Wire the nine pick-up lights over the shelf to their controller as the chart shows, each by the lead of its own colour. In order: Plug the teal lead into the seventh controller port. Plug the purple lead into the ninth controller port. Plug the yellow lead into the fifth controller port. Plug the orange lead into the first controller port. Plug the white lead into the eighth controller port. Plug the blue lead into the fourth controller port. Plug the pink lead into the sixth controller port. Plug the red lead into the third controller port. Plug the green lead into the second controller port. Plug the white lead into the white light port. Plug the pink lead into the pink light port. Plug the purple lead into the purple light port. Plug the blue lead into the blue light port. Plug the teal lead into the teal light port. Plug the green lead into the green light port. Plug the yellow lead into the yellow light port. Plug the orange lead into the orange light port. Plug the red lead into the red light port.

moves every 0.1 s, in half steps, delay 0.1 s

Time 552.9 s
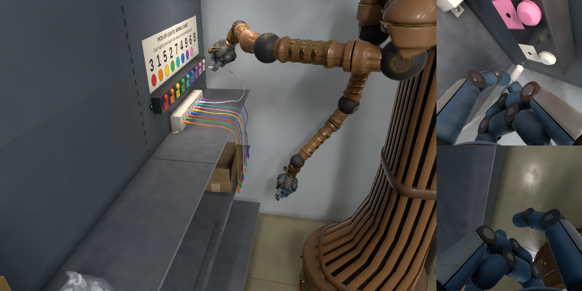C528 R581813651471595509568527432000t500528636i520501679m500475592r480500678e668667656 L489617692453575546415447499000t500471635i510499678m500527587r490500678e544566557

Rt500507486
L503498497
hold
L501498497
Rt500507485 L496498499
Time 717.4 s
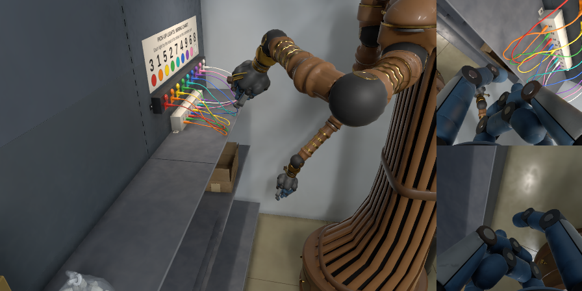C528 R581813651471595509568527432000t500528636i520501679m500475592r480500678e668667656 L513607535461580545411455502000t500472636i517500679m500525592r482500679e566559403

hold
L503498501
hold
Rt500507486
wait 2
Rt500507485 Lt500493487
Lt500493486
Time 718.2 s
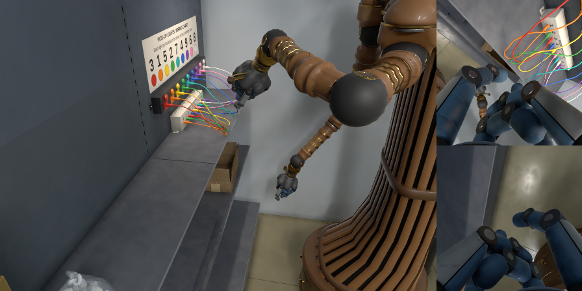C528 R581813651471595509568527432000t500528637i520501679m500475592r480500678e668667656 L513607535461580545410456503000t500472637i517500679m500524592r482500679e566559402

hold
Lt500494485
hold
Rt500507486
hold
hold
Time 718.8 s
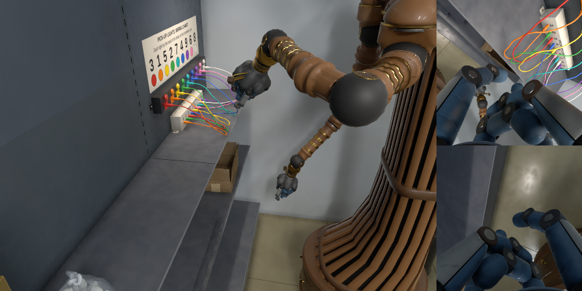C528 R581813651471595509568527432000t500528637i520501679m500476592r480500678e668667656 L513607535461580545410456503000t500473636i517500679m500525592r482500679e566559402

Lt500493486
Rt500506485
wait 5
Rt500507486
hold
hold
hold
Lt500493486
hold
hold
hold
hold
Rt500507486 Lt500494485
done
